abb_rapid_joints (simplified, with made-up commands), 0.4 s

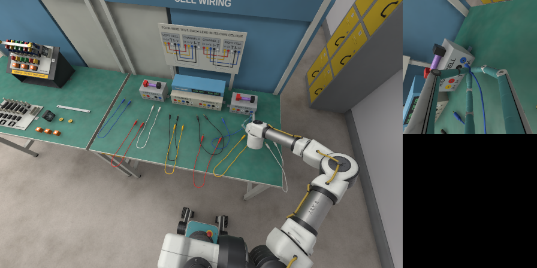R joints 109 36 -125 94 -149 46 97, 801 -185 51, 84 0 -55, -55 0 -84, 6, tips 0 -9 199, 9 4 199, -9 4 199. Torso joints 281. Base. Camera 126 5 987, 47 10 -88, 20 -98 0
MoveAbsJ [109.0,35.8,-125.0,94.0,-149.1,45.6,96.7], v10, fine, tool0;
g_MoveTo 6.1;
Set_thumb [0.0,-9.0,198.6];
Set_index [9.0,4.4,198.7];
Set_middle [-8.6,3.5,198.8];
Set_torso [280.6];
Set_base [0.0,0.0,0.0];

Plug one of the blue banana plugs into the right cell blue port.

MoveAbsJ [108.6,35.6,-124.8,93.6,-149.4,45.3,96.8], v10, fine, tool0;
g_MoveTo 0.0;
Set_thumb [0.0,-8.3,198.1];
Set_index [6.2,4.0,197.7];
Set_middle [-5.3,2.9,197.9];
Set_base [0.1,-0.1,0.0];
